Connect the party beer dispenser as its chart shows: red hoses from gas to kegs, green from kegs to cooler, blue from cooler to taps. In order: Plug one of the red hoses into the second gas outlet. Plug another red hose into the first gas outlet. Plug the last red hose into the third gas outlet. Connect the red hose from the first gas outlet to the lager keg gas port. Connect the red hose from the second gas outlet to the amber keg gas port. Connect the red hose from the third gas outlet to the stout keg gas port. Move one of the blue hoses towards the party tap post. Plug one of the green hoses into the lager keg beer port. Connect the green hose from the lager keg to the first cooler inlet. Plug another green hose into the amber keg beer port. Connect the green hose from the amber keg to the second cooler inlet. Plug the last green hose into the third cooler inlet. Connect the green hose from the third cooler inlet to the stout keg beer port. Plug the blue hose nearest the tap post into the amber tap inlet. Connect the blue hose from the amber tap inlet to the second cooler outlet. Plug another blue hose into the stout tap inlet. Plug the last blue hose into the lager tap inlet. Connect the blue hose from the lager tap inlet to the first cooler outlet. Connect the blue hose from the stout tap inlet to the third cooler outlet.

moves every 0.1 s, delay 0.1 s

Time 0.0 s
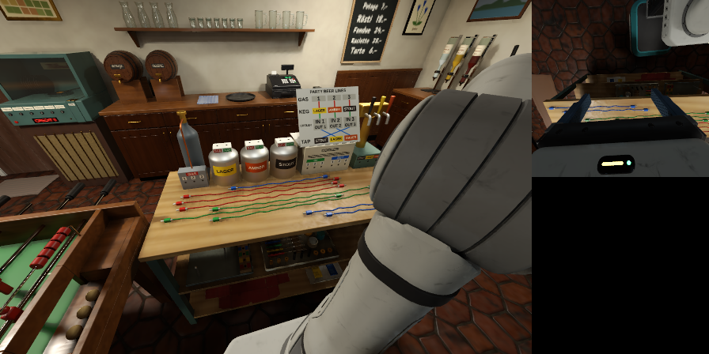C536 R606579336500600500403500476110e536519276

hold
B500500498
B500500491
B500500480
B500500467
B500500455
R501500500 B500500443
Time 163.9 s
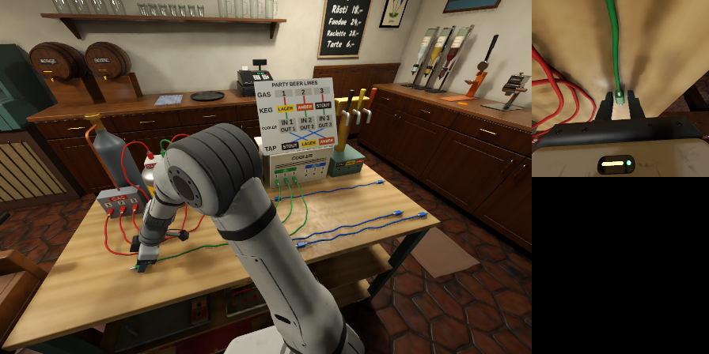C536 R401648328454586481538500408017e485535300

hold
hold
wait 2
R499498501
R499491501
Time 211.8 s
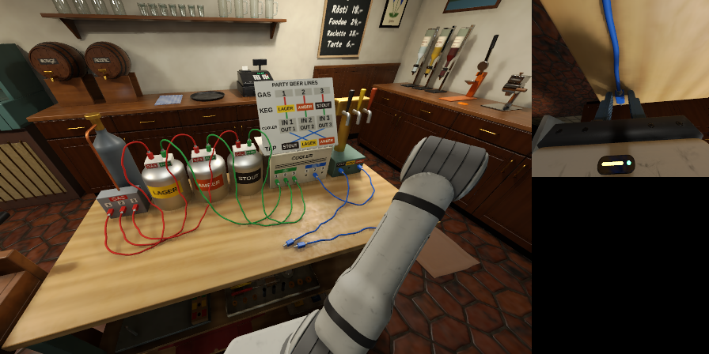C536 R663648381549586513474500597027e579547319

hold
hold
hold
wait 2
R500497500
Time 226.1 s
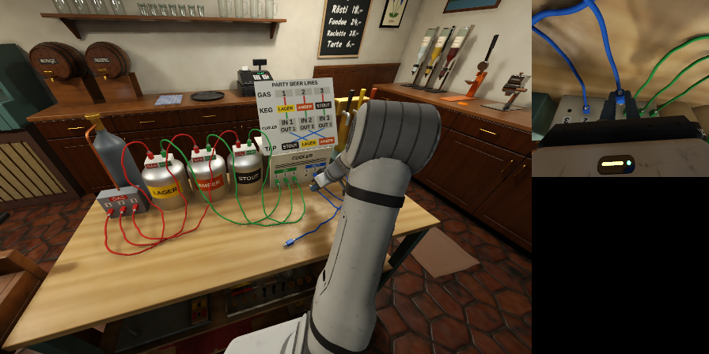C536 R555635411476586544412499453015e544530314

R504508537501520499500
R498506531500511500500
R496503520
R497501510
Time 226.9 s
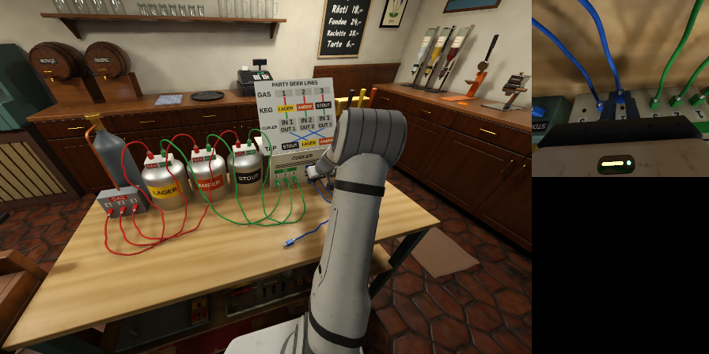C536 R555638425486586548404500472015e543535322

R500500500
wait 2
R500500501
R499500503
R498499504
R498499505
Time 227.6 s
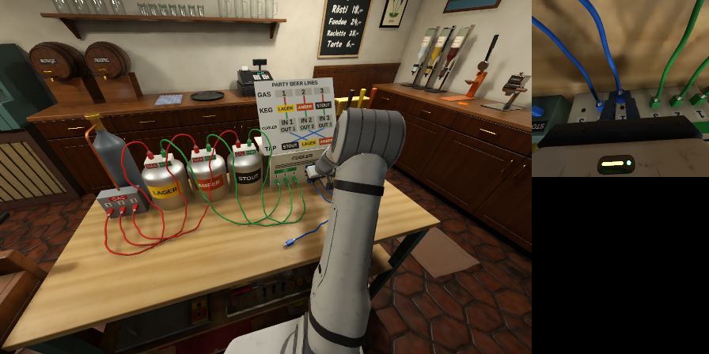C536 R555638426486586548404500472015e543535323

R499499505
R499500504
R499500504
R499500505
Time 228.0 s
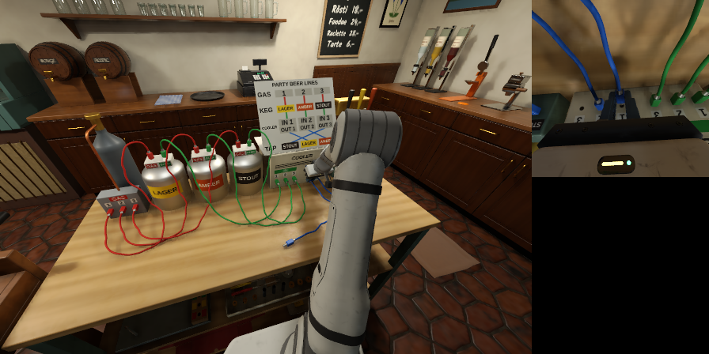C536 R554638428486586548404500472015e543536325

R499500505
R498499504
R498499504
R498500505
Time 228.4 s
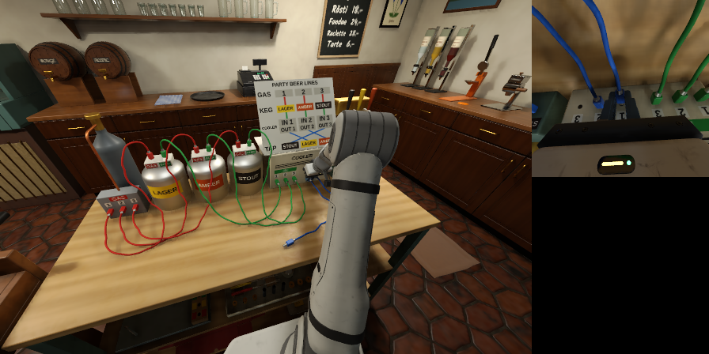C536 R553638430486586548404500472015e543537326

R499500506
R498499506
R498499506
R498499507
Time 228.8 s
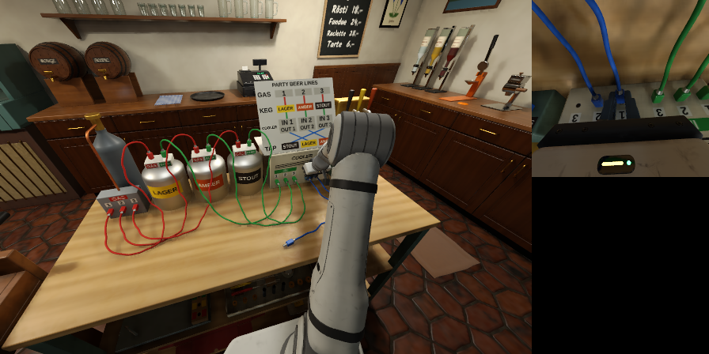C536 R553638432486587548404500472015e542538327

R498499507
R497499508
R497499509
R497499510
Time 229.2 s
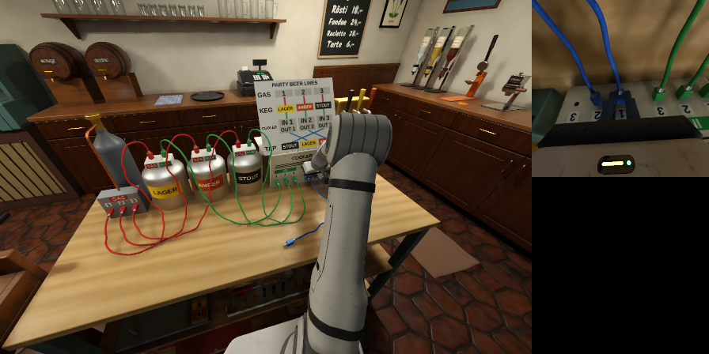C536 R552638434486587547404500472015e542539329

R497499510
R500501501500500500500
R500500501502500500500
hold
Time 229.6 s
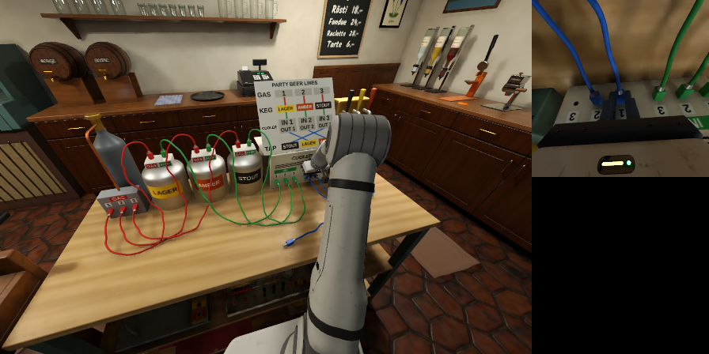C536 R552638434486587548404500472015e543539328

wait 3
R500499501
hold
R500499500
hold
hold
R500499500501500500515
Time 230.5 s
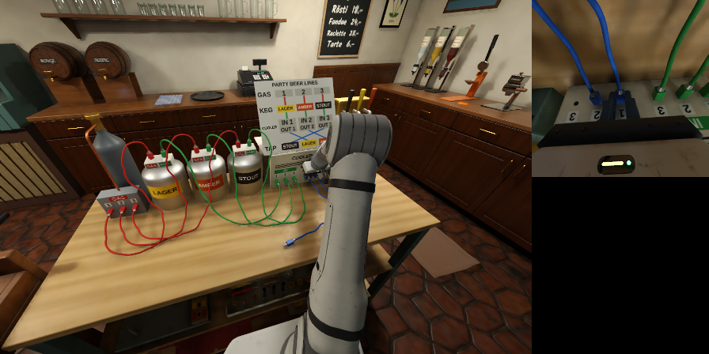C536 R552638434486587548404500472015e542539328

R500499500501500500512
hold
hold
hold
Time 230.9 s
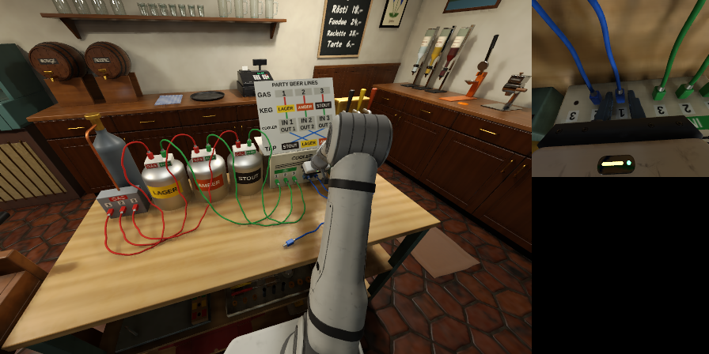C536 R552638434486586549404500472027e542539328

hold
R500497498
R501493495
R501483486500499500500
R499476476500496500500
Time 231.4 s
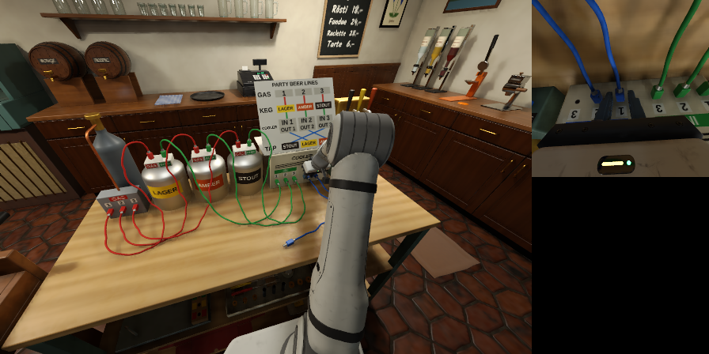C536 R553634431486586548404500472027e542536325

R491481463500487500500
R484490455500477500500
R481497454500471500500
R481499457500469500500
